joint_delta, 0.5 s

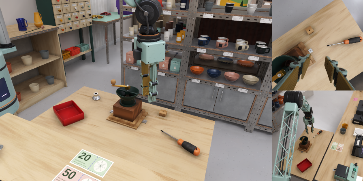R joints -15 50 87 2 40 -36, 896 230 991, 4 3 -100, 76 -65 1, 50. Torso joints 226. Base. Camera 1168 -457 1417, -38 78 -49, 89 45 2

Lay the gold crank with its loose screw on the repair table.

R462426624475449942500 B500500500
